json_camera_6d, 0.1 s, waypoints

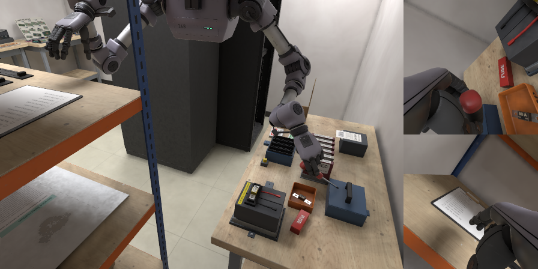R -408 -254 821, -12 95 31, -32 25 -91, 96, tips 15 -12 123, 26 105 124, 5 106 125, -16 106 122, -40 102 103. L 404 128 940, 46 76 45, 1 -51 86, 25, tips 15 -27 124, 22 -67 125, 5 -66 125, -12 -43 56, -28 -40 51. Base. Camera 755, 0 -85 -52
{"right": {"position": [-0.408, -0.254, 0.821], "rotation": [0.939, 0.205, -0.277, -0.325, 0.254, -0.911], "gripper": 0.096, "thumb": [0.015, -0.012, 0.123], "index": [0.026, 0.105, 0.124], "middle": [0.005, 0.106, 0.125], "ring": [-0.016, 0.106, 0.122], "little": [-0.040, 0.102, 0.103]}, "left": {"position": [0.404, 0.128, 0.940], "rotation": [-0.888, 0.390, 0.243, 0.009, -0.513, 0.858], "gripper": 0.025, "thumb": [0.015, -0.027, 0.124], "index": [0.022, -0.067, 0.125], "middle": [0.005, -0.066, 0.125], "ring": [-0.012, -0.043, 0.056], "little": [-0.028, -0.040, 0.051]}, "base": [0.000, 0.000, 0.000]}

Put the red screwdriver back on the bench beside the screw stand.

{"right": {"position": [-0.408, -0.254, 0.821], "rotation": [0.938, 0.204, -0.280, -0.328, 0.259, -0.908], "gripper": 0.096, "thumb": [0.015, -0.012, 0.123], "index": [0.026, 0.105, 0.124], "middle": [0.005, 0.106, 0.125], "ring": [-0.016, 0.106, 0.122], "little": [-0.040, 0.102, 0.103]}, "left": {"position": [0.404, 0.126, 0.962], "rotation": [-0.835, 0.468, 0.288, 0.022, -0.496, 0.868], "gripper": 0.010, "thumb": [0.020, -0.063, 0.109], "index": [0.020, -0.049, 0.118], "middle": [0.005, -0.049, 0.117], "ring": [-0.012, -0.043, 0.056], "little": [-0.028, -0.041, 0.051]}, "base": [0.000, -0.001, 0.000]}
